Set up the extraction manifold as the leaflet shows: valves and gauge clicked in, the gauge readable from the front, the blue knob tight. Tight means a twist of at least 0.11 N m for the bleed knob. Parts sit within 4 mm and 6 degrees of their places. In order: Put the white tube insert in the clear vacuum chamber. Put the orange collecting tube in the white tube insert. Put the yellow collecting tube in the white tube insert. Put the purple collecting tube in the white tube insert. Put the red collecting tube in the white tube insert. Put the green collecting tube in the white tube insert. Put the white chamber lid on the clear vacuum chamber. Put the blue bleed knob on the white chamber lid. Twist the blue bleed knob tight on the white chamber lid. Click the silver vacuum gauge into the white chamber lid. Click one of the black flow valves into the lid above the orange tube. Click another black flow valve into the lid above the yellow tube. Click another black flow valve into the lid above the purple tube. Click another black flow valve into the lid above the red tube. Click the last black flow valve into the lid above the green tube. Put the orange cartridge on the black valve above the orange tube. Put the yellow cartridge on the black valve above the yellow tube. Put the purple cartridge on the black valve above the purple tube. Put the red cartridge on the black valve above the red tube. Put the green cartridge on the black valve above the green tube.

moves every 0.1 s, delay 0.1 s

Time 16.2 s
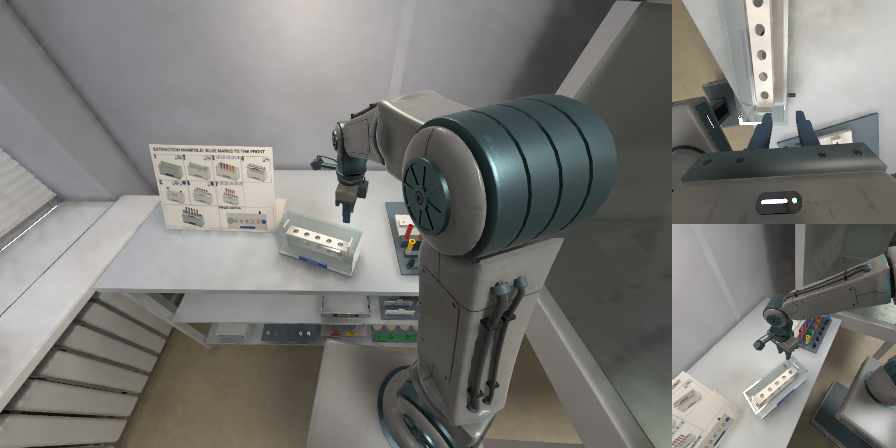C548 R518617366500600500525500597034e533526286

R565504506500492500500
R564505506500492499500
R564506506500492499500
R564507506500492500500
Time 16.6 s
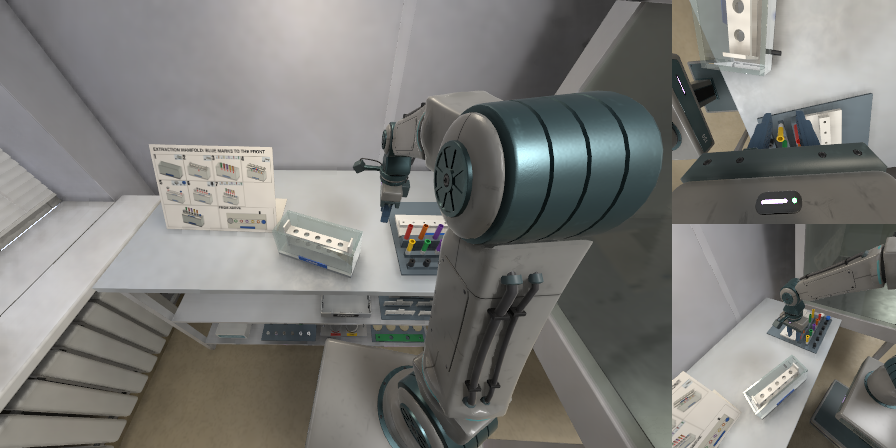C548 R545619368500600500514500599034e539526288

R562509506500492500500
R556514505500493499500
R545517504500495499500
R528518503500497500500
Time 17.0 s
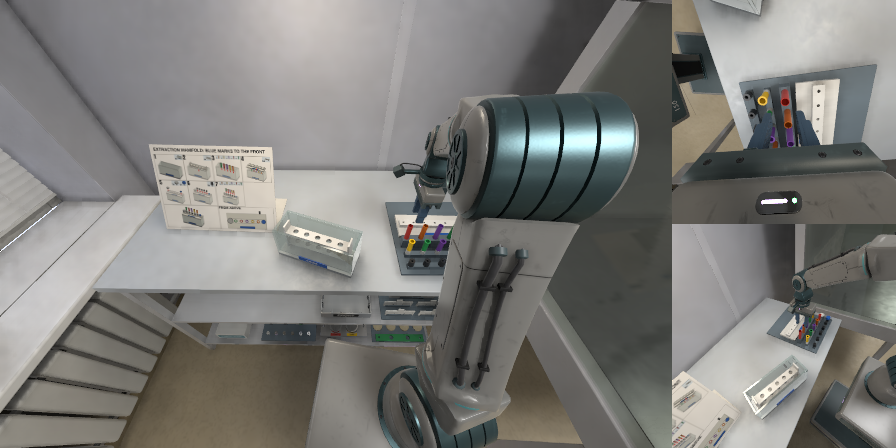C548 R570623370500600500503500600034e544528295

R514515501
R504508500
hold
hold
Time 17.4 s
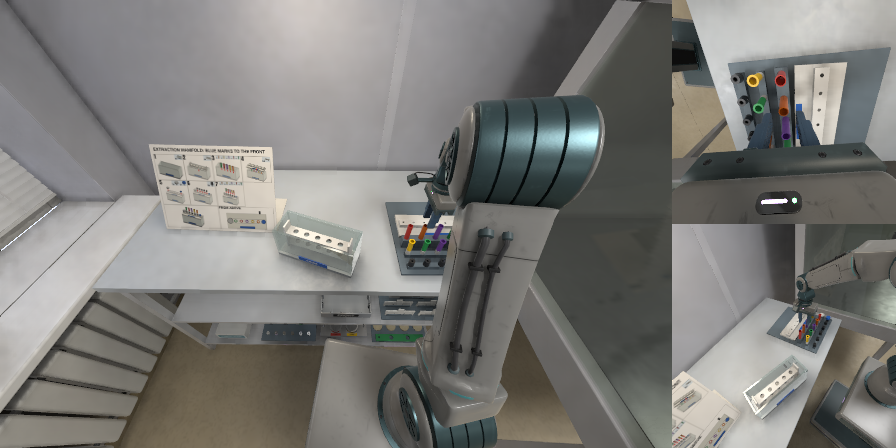C548 R578629371500600500500500600034e546530300

hold
hold
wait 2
R499510500
R499519499e495504509
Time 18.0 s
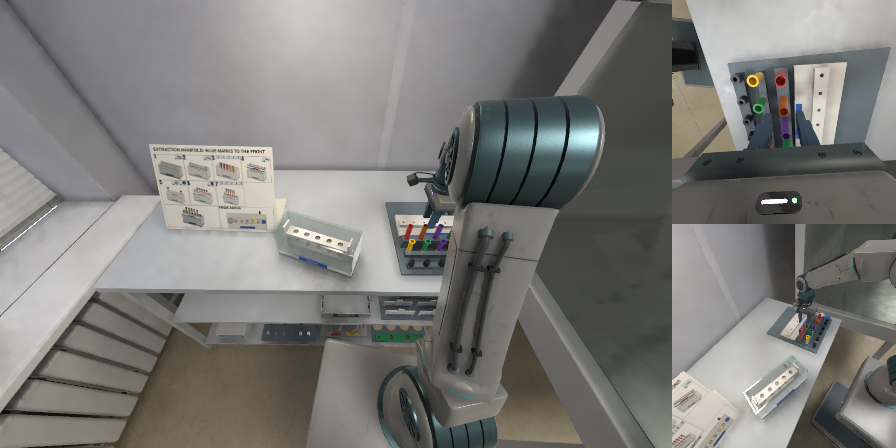C548 R578629371500600500500500600034e546530300

R499522499
R499517500
R500510500
hold
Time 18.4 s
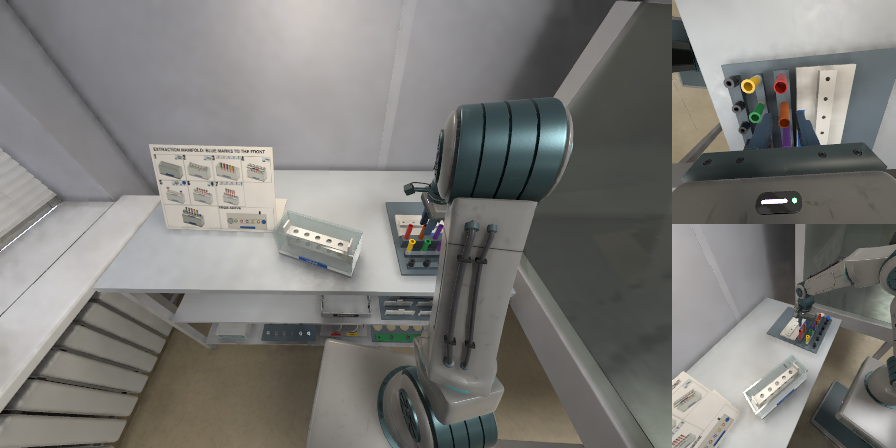C548 R577637371500600500500500600034e545532303

hold
R500500499500500500466
hold
R500500500
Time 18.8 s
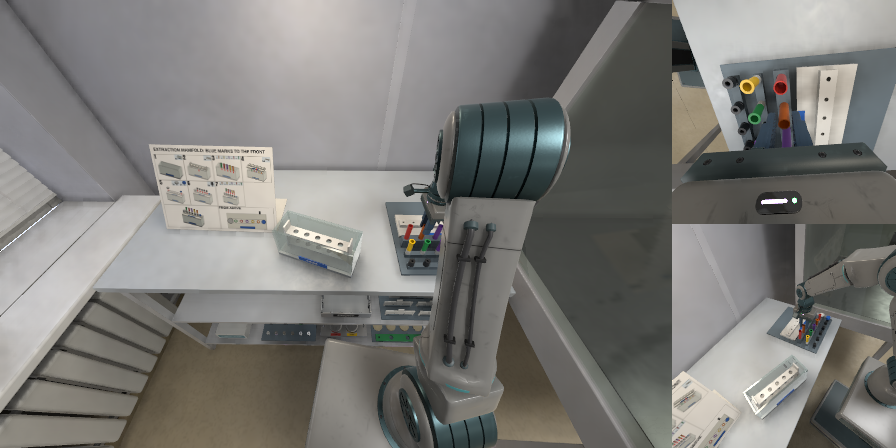C548 R577637371500600500500500600015e545532304

hold
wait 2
R500486500
R500471500
R500456500
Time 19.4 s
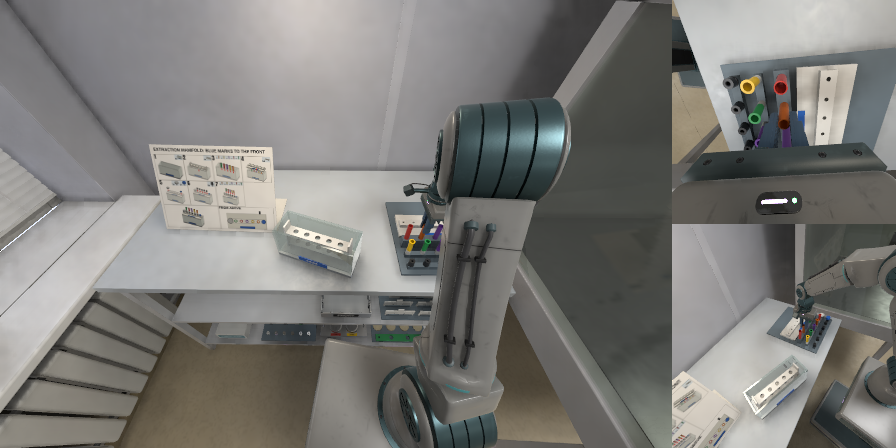C548 R577636371500600500500500600015e545532303

R498449500
R490448499
R479454496500501500500
R461466492500505500500
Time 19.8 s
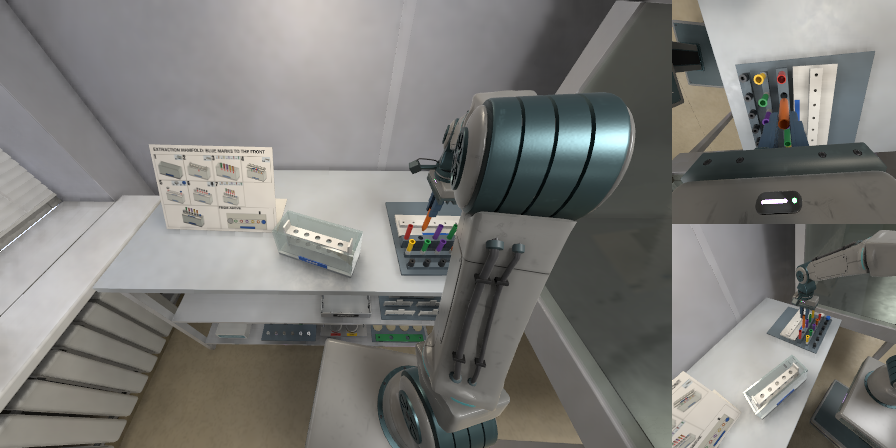C548 R576616371500600500500500600015e545527294

R447476489500510500500
R438486487500511500500
R435492486500511500500
R435495486500511500500
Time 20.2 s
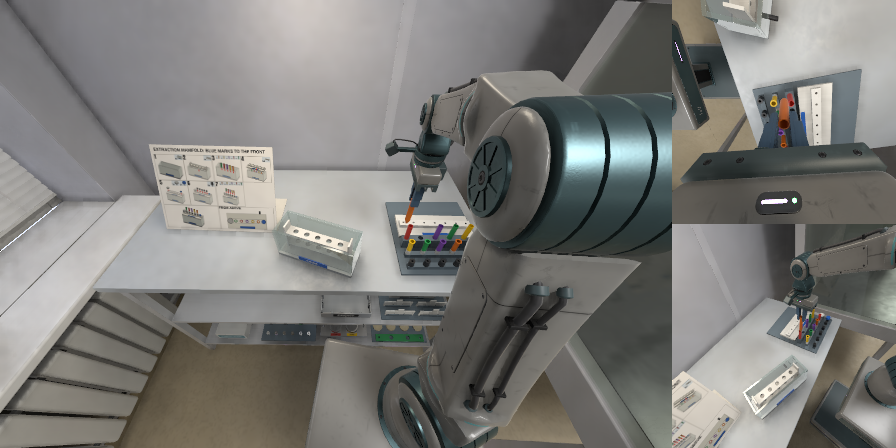C548 R556605367501600501511499599015e544524283

R434496485499511501500
R434499485499511501500
R436504486500511501500
R444513488500509500500
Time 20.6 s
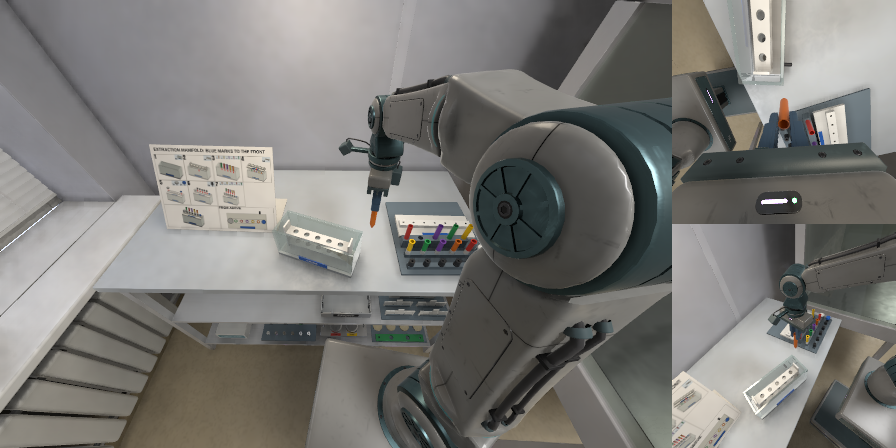C548 R529603361501600500527500596015e541523277

R455522490500507500500
R473526494
R489522498
R498513500
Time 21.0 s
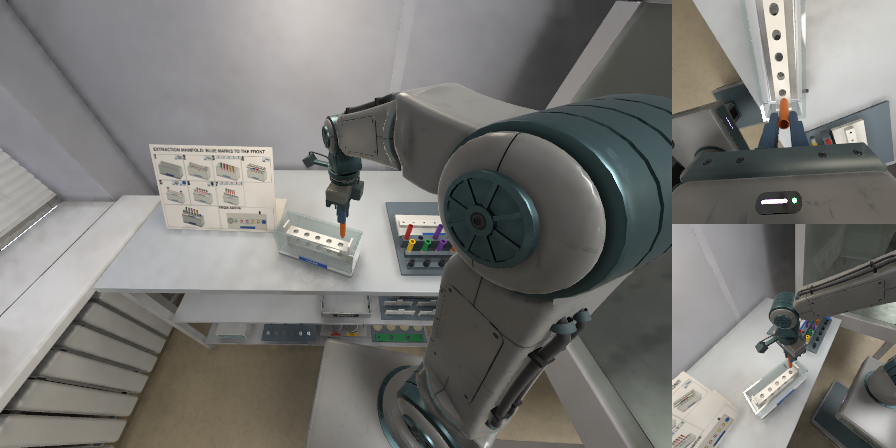C548 R510611357501600500536500593015e537524279

R500505500
hold
hold
hold
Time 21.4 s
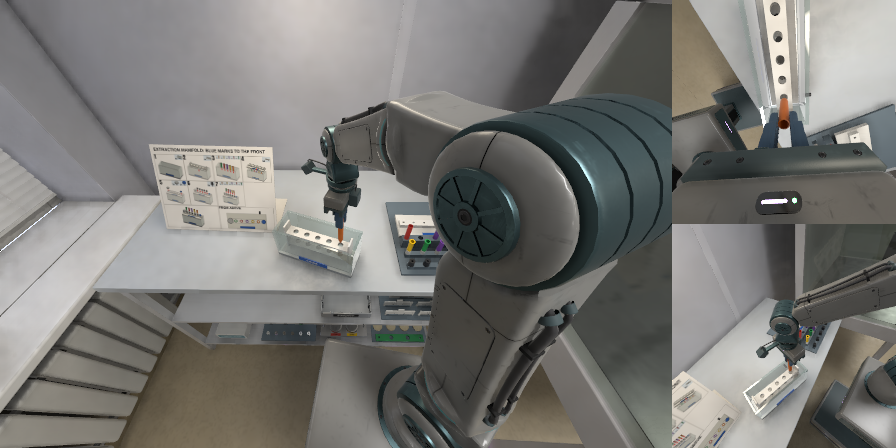C548 R510614357501600500536500593015e536524280

hold
R501505500
R501510499
R500514499500500501500
R500515500
